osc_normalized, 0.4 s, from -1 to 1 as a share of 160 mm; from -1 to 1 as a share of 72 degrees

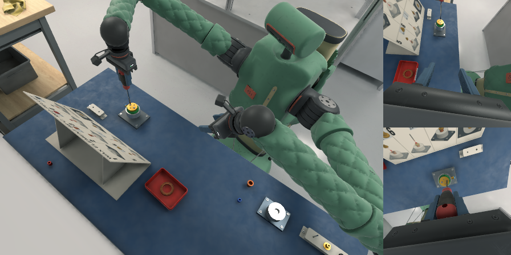R 633 -342 231, 0 0 -100, 15 -99 0, 32. L 547 30 271, 1 -66 -75, -100 -1 0, 58. Base. Camera 936 283 900, -43 -36 -82, -73 68 8

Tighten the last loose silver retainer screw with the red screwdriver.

[-0.002, 0.003, -0.031, -0.005, 0.000, -0.069, 1.00, -0.002, 0.000, 0.001, 0.000, 0.000, 0.000, -0.06, 0.000, 0.000, 0.000]
